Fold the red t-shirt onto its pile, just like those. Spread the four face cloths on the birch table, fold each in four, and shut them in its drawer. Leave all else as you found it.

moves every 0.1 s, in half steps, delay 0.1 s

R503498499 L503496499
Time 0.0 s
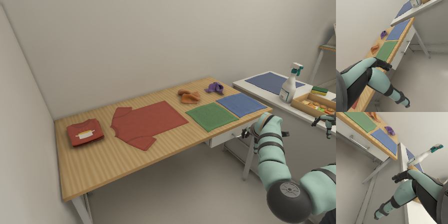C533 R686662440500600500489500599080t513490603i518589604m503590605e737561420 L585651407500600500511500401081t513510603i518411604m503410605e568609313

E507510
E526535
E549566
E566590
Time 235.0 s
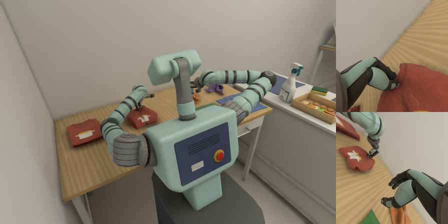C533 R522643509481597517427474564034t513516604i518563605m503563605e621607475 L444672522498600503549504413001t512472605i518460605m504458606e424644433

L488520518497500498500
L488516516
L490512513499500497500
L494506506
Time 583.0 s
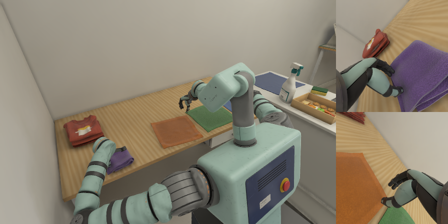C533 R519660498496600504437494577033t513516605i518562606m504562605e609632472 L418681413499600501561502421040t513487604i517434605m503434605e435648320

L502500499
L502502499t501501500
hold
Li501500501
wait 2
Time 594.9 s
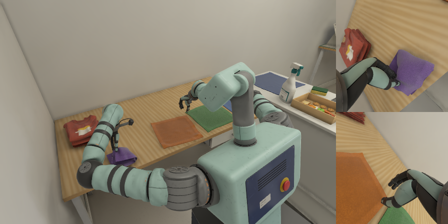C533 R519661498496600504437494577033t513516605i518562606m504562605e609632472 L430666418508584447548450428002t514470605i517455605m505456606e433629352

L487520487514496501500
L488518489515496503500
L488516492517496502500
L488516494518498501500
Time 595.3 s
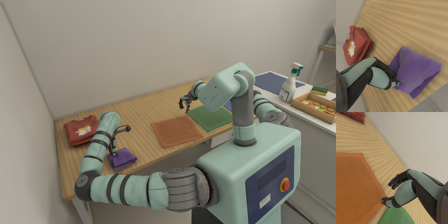C533 R519660498496600504437494577033t513516605i518562606m504562605e609632472 L427671416508590458550459424002t514470605i517454606m505456606e432636345

L489514496518496501500
L492512496518496501500
L495510497518498501500
L496508498517498502500
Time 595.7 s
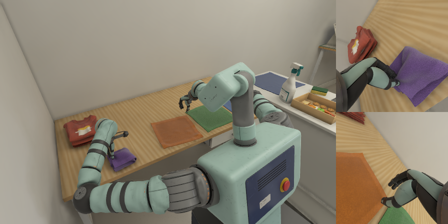C533 R519660498496600504437494577033t513516605i518562606m504562605e609632472 L425675416509595471552471420002t514469605i517454606m505456606e433641338

L499508498518498503500i498524487
L499506498517498505500
L500504497515498503500
L500504497514500504500
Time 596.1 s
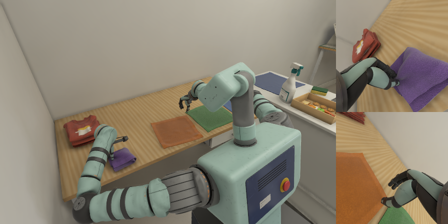C533 R519660498496600504437494577033t513516605i518562606m504562605e609632472 L424677417507598484554482418002t514469605i518454606m505455607e433644332

L500502497511500504500
L500502497510500502500
L502500499507500502500
hold
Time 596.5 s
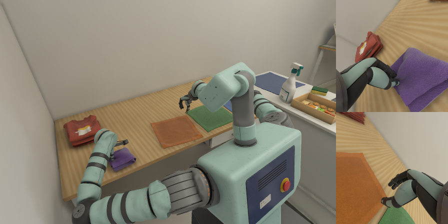C533 R519660498496600504437494577033t513516605i518562606m504562605e609632472 L424678416505600492554490417002t514469605i518454606m505455607e434647328

hold
L502498499504500502500t504464480i498523488
L502496499508500507500t502477489i499512494m499504496
L503496497509500508500t499505499i500489500m499484500
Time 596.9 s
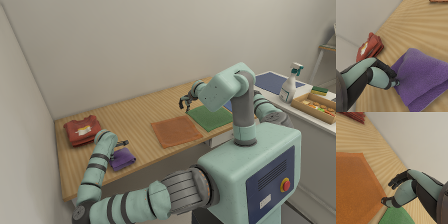C533 R519661498496600504437494577033t513516605i518562606m504562605e609632472 L424677417503600494555493417002t514469605i518454606m505455607e434647327

L502496496509500505500t499526500i500475500m499474499
Lt499531500i499476500m500476499
Lt500532498i499476498m500484498
Lt500523496i499489499m500491499
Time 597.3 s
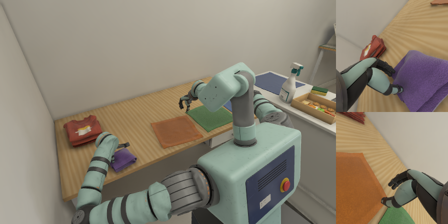C533 R519660498496600504437494577033t513516605i518562606m504562605e609632472 L423677416500600499555499416046t513490605i518431606m504431606e435648324

Lt500515496i500496499
hold
Lt500503499
Lt500493502
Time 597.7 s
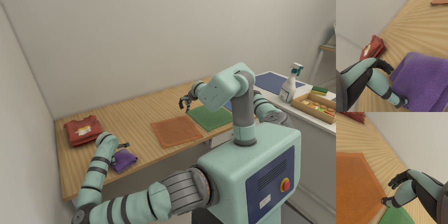C533 R519660498496600504437494577033t513516605i518562606m504562605e609632472 L423677416500600499555499416071t513508602i518424605m504425605e435648324

Lt500490503
Lt500490502
Lt500493501
Lt500495500
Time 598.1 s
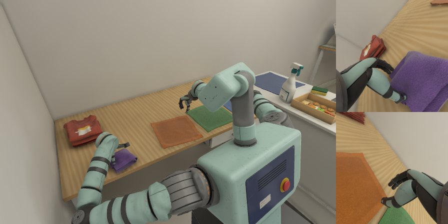C533 R519660498496600504437494577033t513516605i518562606m504562605e609632472 L424677416500600499555499416062t513499604i518424605m504425605e435648324

hold
Lt500498501
hold
L502494499
L502486499502500499500
L502478499503500497500
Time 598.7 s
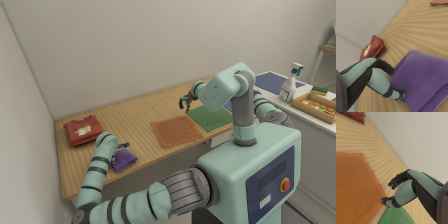C533 R519660498496600504437494577033t513516605i518562606m504562605e609632472 L423677416500600499555499416059t513496605i518424605m504425605e435648324

L500472497505500496500t500501500
L500466497505498493500
L500464497505498493500
L500464497505500493500e498494504
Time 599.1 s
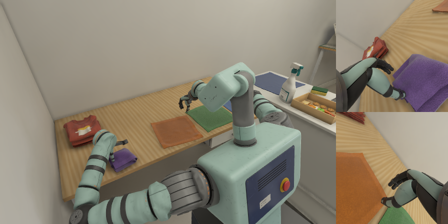C533 R519660498496600504437494577033t513516605i518562606m504562605e609632472 L423672416504600502555500417059t513496605i518424605m504425605e434646323

L500468497505500493500
L500476497
L500484497502500499500
L502492499
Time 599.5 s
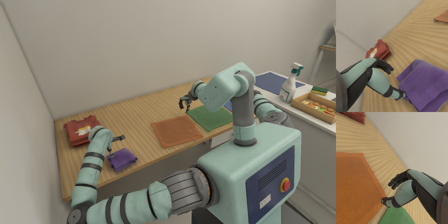C533 R519660498496600504437494577033t513516605i518562606m504562605e609632472 L423665416508600505555500417059t513496605i518424605m504425605e433643323

hold
hold
R505498496500502500500t500499500i500502500m500501500 L514494511498500501500i500504500m500503500
R506498495500504500500 L527490524498502504500t500495499i500510500m500508500
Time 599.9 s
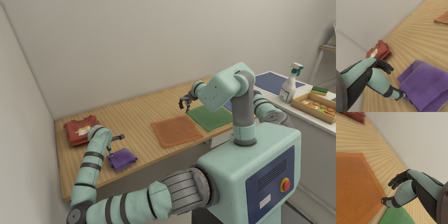C533 R519661497496600504437494577033t513516605i518562606m504562605e609632472 L423665416508600506555500417059t513496605i518424605m504425605e433643323

R508498494500506500500 L536488532498502504500t500491499i500512500m500511500
R509500492500506500500 L542488536497502505500t500490500i500506501m500505500
R511500491499506498500 L544488539497502505500t500496500i500504500m500505500
R510500490499508498500 L550490542497504505500t500496500
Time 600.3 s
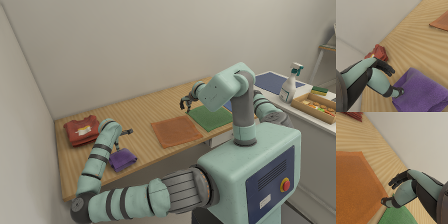C533 R520661496497600504440495580035t513515605i518564606m504563605e610631472 L431663424505600503554500416042t513488605i518435605m504433605e433643331

R510500490500508500500 L552490545497504505500t500498500i500503500m500502500
R510502490500508500500 L553492547498504504500t501487498i500510499m500505499
R511504488499508498500 L556494550498506504500t500498500i500501500m500501500e515512570
R511504488499508498500 L559494550500506503500i500498500e519512572
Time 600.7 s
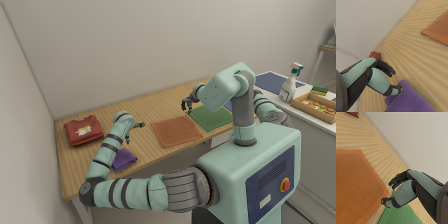C533 R522662494498600504446495584035t513515605i518564606m504563605e610631472 L442662435501600500552500414030t513482604i518441605m504437605e434643344

R512502490497510500500 L559496550501506502500e524508568
R511502488498510501500 L559496550500506500500
R511504486500508500500 L559500550500506500500
R511504486499508498500 L559504550503506500500t500501500
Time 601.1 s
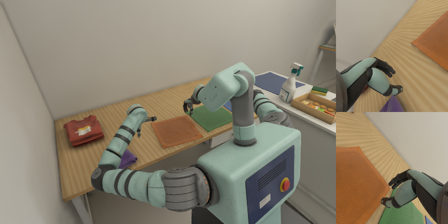C533 R525664492498600503452496587035t513515605i518564606m504563605e611631472 L455662446500600499548500412035t513484604i518437605m504437605e439644359

R511506488499508498500 L556506547503506500500
R510506490500508500500 L552506545503508500500
R508506488500508500500 L551508544503508500500
R508504488499508498500 L550510539502506499500
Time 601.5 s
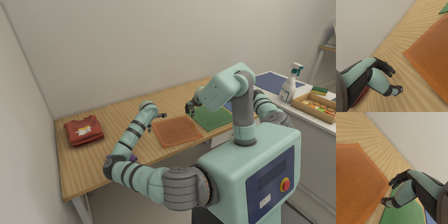C533 R527666490499600503457497590035t513515605i518564606m504563605e612631472 L467664458499600501543501410035t513485604i518437605m504437605e446645371

R510504490499506498500 L545508536500506500500
R507504489500506500500 L539508533501506502500
R505504491500506500500 L535508528503506500500
R507504492499504498500 L530506522503506500500
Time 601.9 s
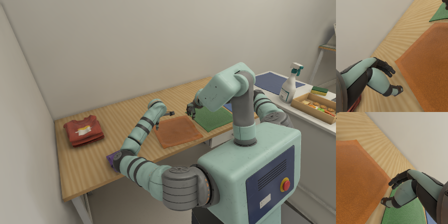C533 R528667488499600502462498592035t513515605i518564606m504563605e612631472 L477667466499600501539501408035t513485604i518437605m504437605e453646380

L517504512
hold
hold
hold
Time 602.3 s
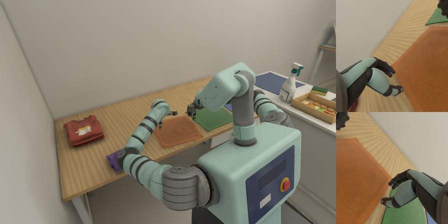C533 R529668487500600502463498593035t513515605i518564606m504563605e613631472 L480668469499600501537502407036t513485604i518437605m504437605e456646383

hold
R500496497 L500496497
L499496496
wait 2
L499496498
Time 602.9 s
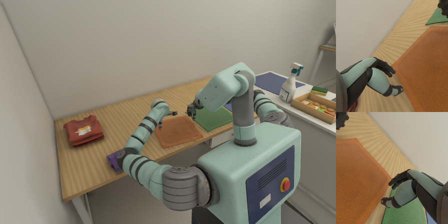C533 R529668487500600502463498593035t513515605i518564606m504563605e613631472 L480668469499600502537502407036t513485604i518437605m504437605e455646383

hold
R500498497 L500498497
R500506497 L500506497
R499516496 L500516497
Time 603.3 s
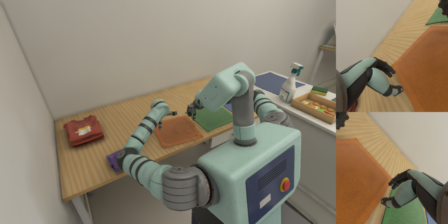C533 R529668487500600502463498593035t513515605i518564606m504563605e613631472 L480668469499600502537502407036t513485604i518437605m504437605e455646383

R499524496500502503500 L500524497
R499528498 L499528496
R500530497 L500528497
R500528497 L499528498
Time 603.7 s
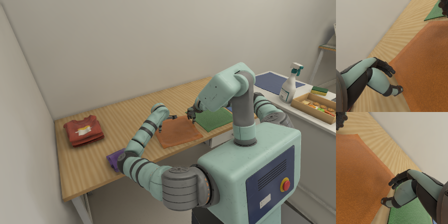C533 R529675487499600501464498593035t513515605i518564606m504563605e613635471 L479675469499600502537502407036t513485604i518437605m504437605e456649381

R500524497 L499524498
R500520497 L500518497
R500510497 L500510497
hold
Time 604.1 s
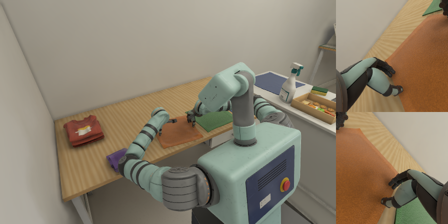C533 R529680487499600501464498593035t513515605i518564606m504563605e613638470 L479680469499600502537502407036t513485604i518437605m504437605e456652380

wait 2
R500498497
R499500498 L500500497
R499502498 L500502497
R500502497 L500502497
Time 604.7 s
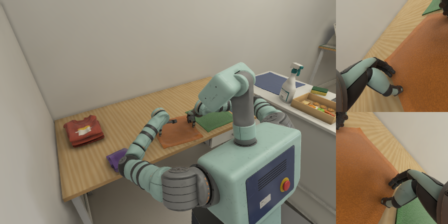C533 R529681487499600502464498593035t513515605i518564606m504563605e613639470 L479681469499600502537502407036t513485604i518437605m504437605e456653380

R500502497 L500502497
R500502497 L500504497
R500502497 L500504497
R500502497 L500502497
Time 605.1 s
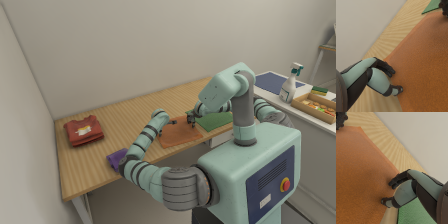C533 R529682487499600502464498593035t513515605i518564606m504563605e613639470 L479682469499600502537502407035t513485604i518437605m504437605e457653380

R500502497t500499500 L500502497
Ri500499499
Lt500501500
hold
Rt500498500 Lm500499500
Rt500504500i500496500m500495500 Lt500496500i500505500m500505500
R499502498
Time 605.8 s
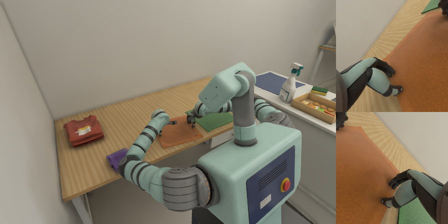C533 R529682487499600502464498593035t513516604i518563605m504563605e613640470 L479682469499600502537502407035t513484604i518436605m504437605e457654380

Rm500495500 Li500505500
R502504499t501505500i500496500m500495500 L500502500t500496500i500505500m500505500
Rm500495500 Lt500496500i500505500m500505500
Rt501505500i500496500m500495500 Li500505500m500505500
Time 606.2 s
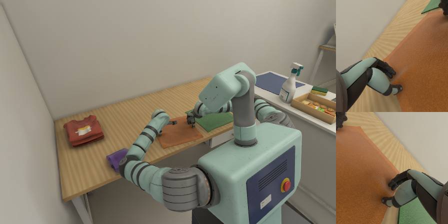C533 R529682487499600502464498593028t512518605i518559605m504558605e613640470 L479682469499600502537502407028t513482604i518441605m504442605e457654380

Rt500505500i500496500m500495500 Lt500496500i500505500m500505500
R500502500t500505500m500495500 Lt500495500i500506500m500505500
Rt500506500i500496500m500495500 L500504497i500506500m500505500
R500504500t500506500i500496500m500495500 Lt500495500i500506500m500505500
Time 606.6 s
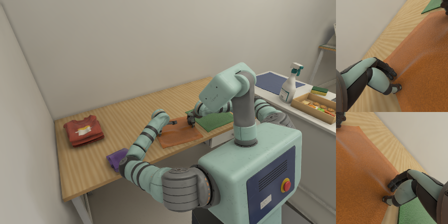C533 R529682487499600501464498593020t512521605i518555605m504553605e613640470 L479682469499600502537502407019t512479605i518447606m504448605e457654380

Rt501506499i500496500m500495500 L499502498t500495500i500506500m500505500
Rt501506499i500496500m500495500 Lt500494500i500506500m500505500
Rt501506500i500496500m500495500 Lt500494500i500507500m500505500
Ri500496500m500495500 Lt500494500i500507499m500505500
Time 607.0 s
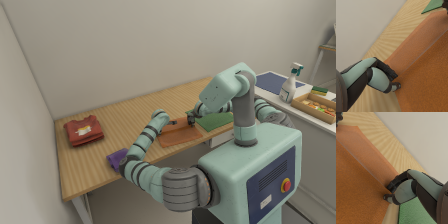C533 R529682487499600502464498593010t512526604i518551605m504547605e613640470 L479682469499600502537502407009t512475605i518453606m504453605e457654380

R502502499t500505500i500496500m500495500 Lt501493500i500507498m500505500
Rt500507499i500495500m500494499 L500502497t501492499i500506498m500506499
Rt500505499i500495500m500499499 Lt501495499i500504499m500502499
Rt500503499i500494500 Lt502482494i498512495m500506497
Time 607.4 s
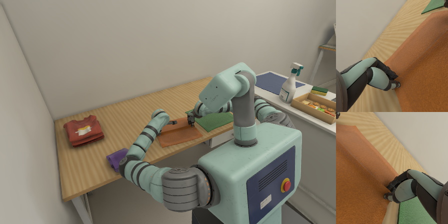C533 R529682487499600502464498593005t512528605i518547606m504544606e613640470 L479682469499600502537502407002t512472606i518457606m504457606e457654380

Ri500493499 Lt504470486i497520490m501510494
Ri500493498 Lt505462479i496525485m501513492
Rt501510497i499493497m500498499 Lm502511493
Rt502523491i498487494m500493497
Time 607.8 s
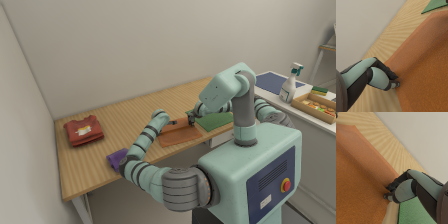C533 R529682487499600502464498593004t512527605i519543606m504544605e613640470 L479682469499600502537502407000t512471605i518459605m502460605e457654380

Rt504535483i497480489m500489494 Lt505464480
Rt505537480i497479487m501489494
Rt505537480
R500504500i497478487m502492496
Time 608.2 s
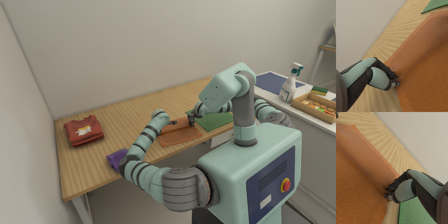C533 R529682487499600502464498593000t512530605i518542605m502540603e613640470 L479682469499600502537502407000t512470605i518459605m503460605e457654380

Rt505535481
Ri497477487
L499504498
hold
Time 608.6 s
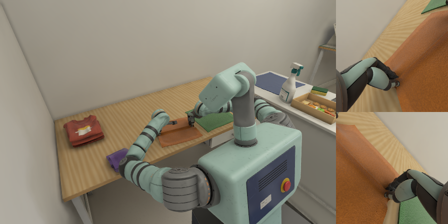C533 R529682487499600502464498593000t514531604i518542605m506541604e613640470 L479682469499600502537502407000t512470605i518459605m503460605e457654380

L500502500
hold
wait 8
R502492499499500498500 L500490497499500498500
R502478499 L500476497
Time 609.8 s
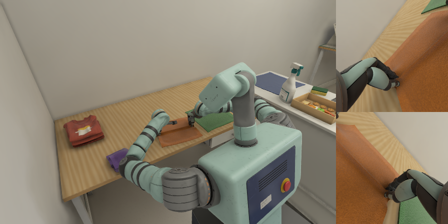C533 R529682487499600502464498593000t514531604i518542605m506541604e613640470 L479682469499600502537502407000t512470605i518459605m503460605e457654380

R500466500497498500500 L500466497499500498500
R503458497496498498500 L503458495496498498500
R503454495496498498500 L504456492496498498500
R502454496496498498500 L504456492496498498500
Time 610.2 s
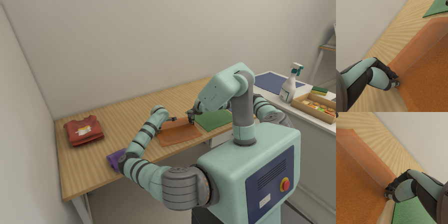C533 R529677487500600499463501593000t514531604i518543606m506541604e613636471 L479676468501600499537499407000t512470605i518459605m503460604e456650381

R500454497495498497500 L505454491496498498500
R502454496495498497500 L507452489496498498500
R508448491496498498500 L509450482495498497500
R510446484496498498500 L514446476493498498500
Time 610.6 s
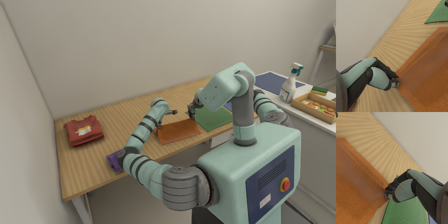C533 R529667487502600496461505592000t514531604i518543606m506541604e612630472 L481667467502600496539496408000t512470605i518459605m503460604e456645384

R512450480495496497500 L517448471493498498500
R514454476493496495500 L519454466495496497500
R516464472492498496500 L520466461493496498500
R516476469493498498500 L520476458492496496500
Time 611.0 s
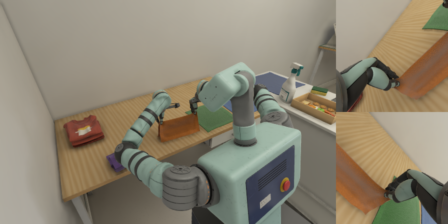C533 R532656483504600492459509591000t514531604i518543606m506541604e614622472 L484656461504600492540491409000t512470605i518459605m503460604e454638385

R518482462493496498500 L525480454492496496500
R523484456492494496500 L525484449492496496500
R525486449491494495500 L529488443492496496500
R527488447492496493500 L530490442492496496500
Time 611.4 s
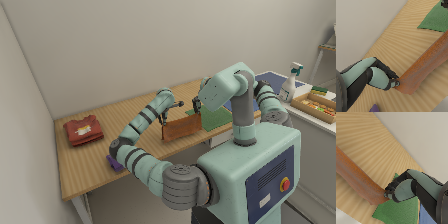C533 R537652475506599486457515589000t514531605i518543606m506541604e617617472 L490652451507599487543485411000t512470605i518459605m503460604e450632383

R525494449492496496500 L529492443491496495500
R525498449491496495500 L530496445489496493500e491478492
R528500446489496493500 L532502444489496493500e492482493
R528504446489496493500 L532506441488496494500e492480493
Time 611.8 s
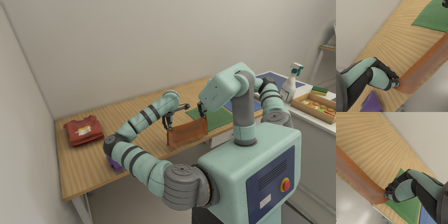C533 R543651462511597480454523586000t514531605i518543606m506541604e622612470 L497651437511597481545478414000t512470605i518459605m503460604e447623380

R527510450491498495500 L530510445489496496500e495486494
R524512457492498496500 L526512453491498495500i496524486
R518514468493498498500 L519514466
R509518480496498498500 L511518478496498498500
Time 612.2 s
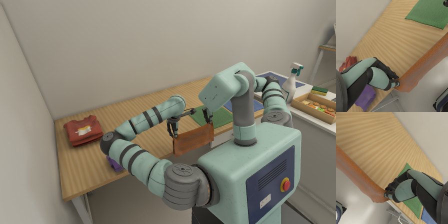C533 R549653452514596475454529584000t514531605i518543606m506541604e624611469 L503653427514596475546471416000t512470605i518459605m503461604e446620379

R504524489 L506524488m502510494
R502530493499500498500e498530504 L503530495
R502536496 L502536496
R502538496 L502538496e499548496
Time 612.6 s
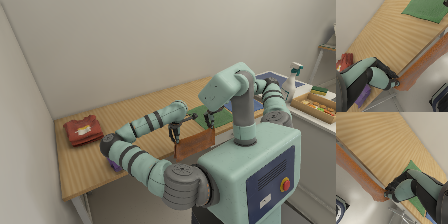C533 R550659449515595473453531583000t514531605i518543606m506541604e624615470 L505659424515595473547469417000t512470605i518459605m503461604e446623378

R502536496 L502536496
R500532497 L500532497
R500518497 L500518497
hold
